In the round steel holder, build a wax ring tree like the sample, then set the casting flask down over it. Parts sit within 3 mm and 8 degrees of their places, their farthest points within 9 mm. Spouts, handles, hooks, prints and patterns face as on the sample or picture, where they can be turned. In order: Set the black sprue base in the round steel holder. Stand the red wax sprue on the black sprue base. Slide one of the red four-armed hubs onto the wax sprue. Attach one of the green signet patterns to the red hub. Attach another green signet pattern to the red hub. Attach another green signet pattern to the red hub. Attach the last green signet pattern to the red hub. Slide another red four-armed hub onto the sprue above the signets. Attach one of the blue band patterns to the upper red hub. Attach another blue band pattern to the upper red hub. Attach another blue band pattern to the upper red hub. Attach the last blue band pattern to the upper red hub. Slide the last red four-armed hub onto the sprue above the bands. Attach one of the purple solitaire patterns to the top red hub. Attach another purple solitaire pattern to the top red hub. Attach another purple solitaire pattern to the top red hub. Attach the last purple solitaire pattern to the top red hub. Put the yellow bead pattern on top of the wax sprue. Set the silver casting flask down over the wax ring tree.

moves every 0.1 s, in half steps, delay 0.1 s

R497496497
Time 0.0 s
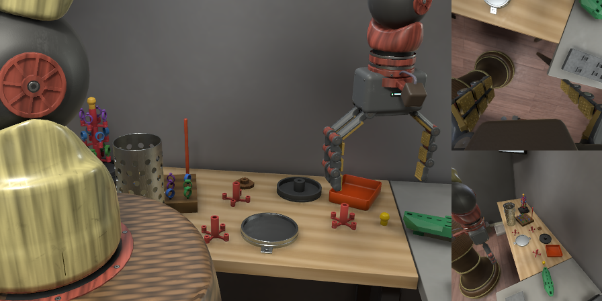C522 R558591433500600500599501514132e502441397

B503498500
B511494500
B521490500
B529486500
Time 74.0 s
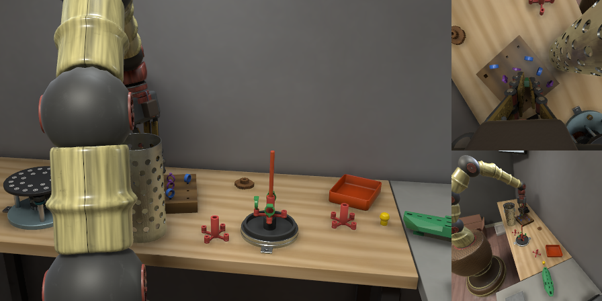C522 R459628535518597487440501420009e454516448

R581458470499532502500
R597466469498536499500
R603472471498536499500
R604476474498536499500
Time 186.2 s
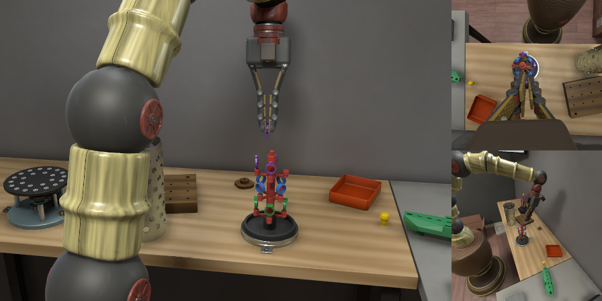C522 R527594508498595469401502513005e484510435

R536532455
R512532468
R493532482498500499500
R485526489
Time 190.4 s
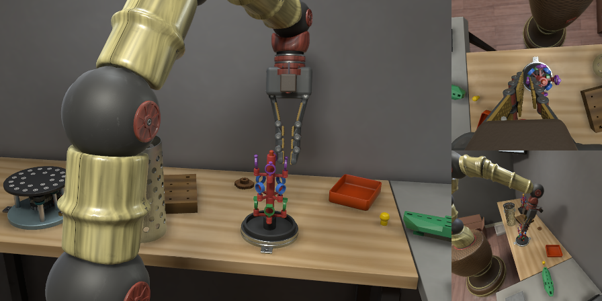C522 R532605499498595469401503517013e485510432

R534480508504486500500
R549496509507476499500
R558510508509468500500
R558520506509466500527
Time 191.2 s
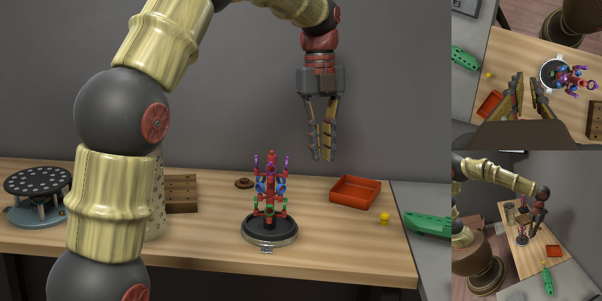C522 R554609503505598480402501479016e493513434

R555530505508466501500
R555530505507466503500
R553532504509466504500
R554532502509468504500
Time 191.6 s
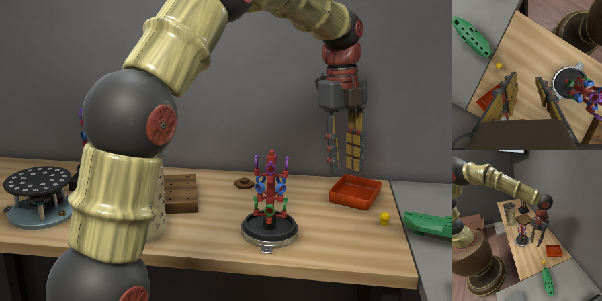C522 R566617505507599487411500454040e499517435

R552532501507468503500
R551534503507466503500
R551536503506466505500
R551536503506466505500
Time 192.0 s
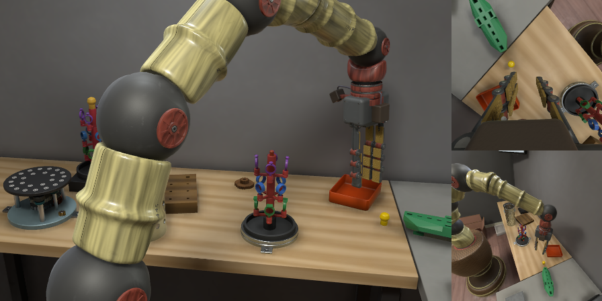C522 R578625506505600494425500433040e508523437

R548540501506466505500
R541540501506468507500
R529540500505476504500
R513536499504486502500
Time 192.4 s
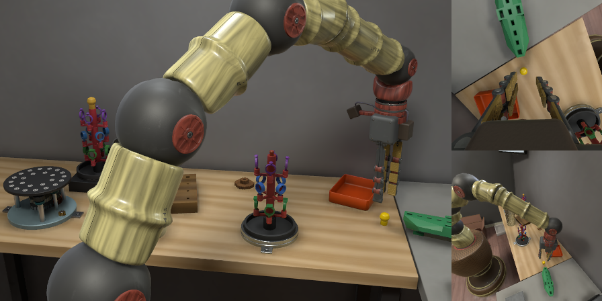C522 R589634507500600499444499417040e516530440

R501518498
hold
hold
R499498497500500500500
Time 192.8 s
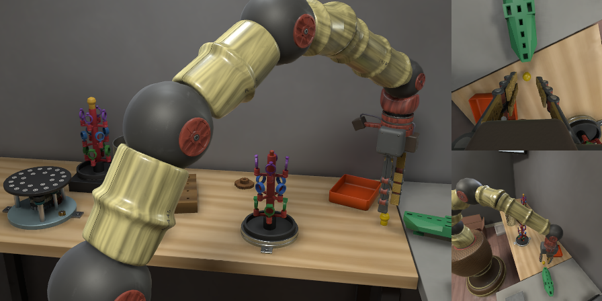C522 R590638507500600500447500415040e517531440

R499502497
R499514497
R499528497
R497534497
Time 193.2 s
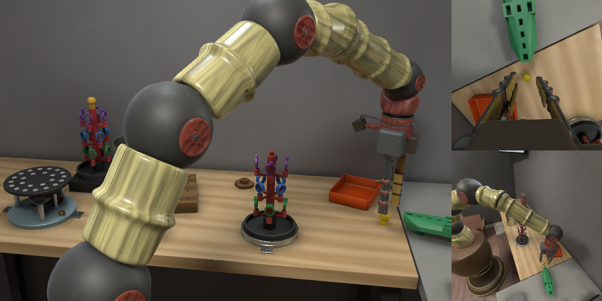C522 R590641507500600500447500415040e518533441

R498530499
R498516499
hold
hold
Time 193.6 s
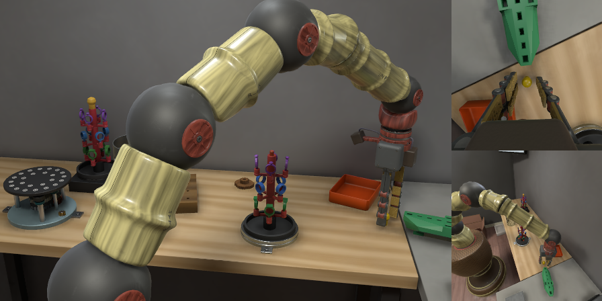C522 R590647507500600500447500415040e519534441

R499496497500500500472
hold
hold
hold
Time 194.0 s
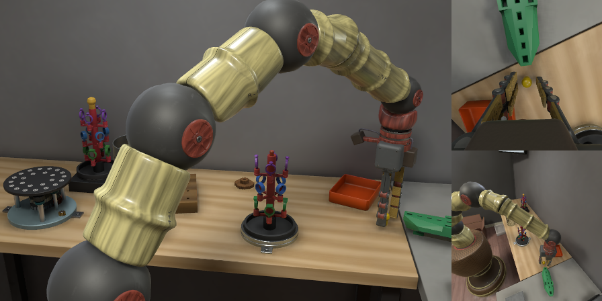C522 R590647507500600500447500415040e519535442

hold
hold
hold
hold
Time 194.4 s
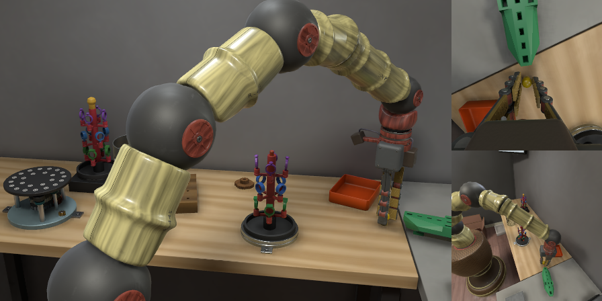C522 R590647507500600500447500415020e519535442

hold
hold
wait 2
R493474497
R482454496
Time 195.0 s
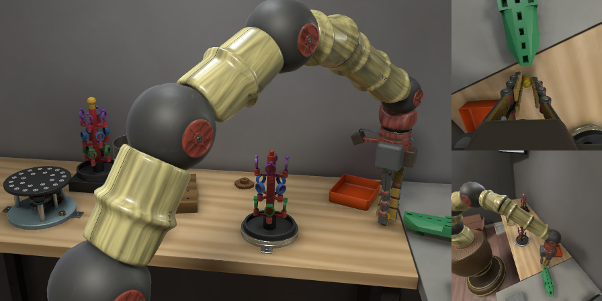C522 R590647507500600500447499415019e518534441

R459436493
R437430489
R423424490
R418424492
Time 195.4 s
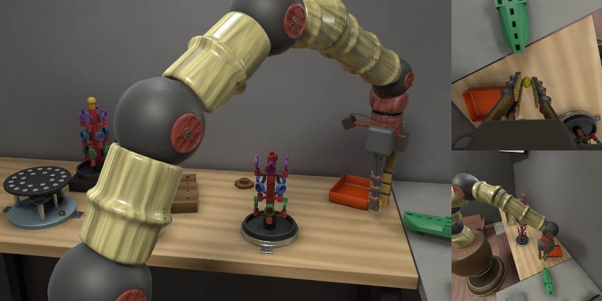C522 R580634506500600500447500415019e508523436

R419424490
R419424490
R417424489
R415424489
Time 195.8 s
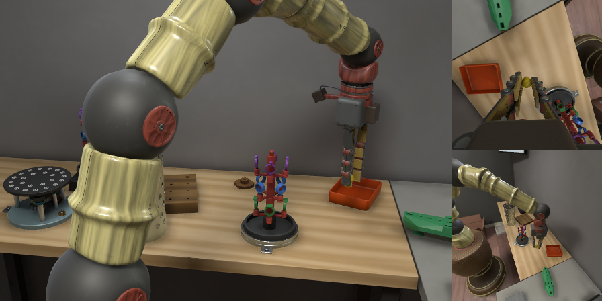C522 R562618504501600500447501415019e495512428

R416426487
R414428486
R412430485
R412432485
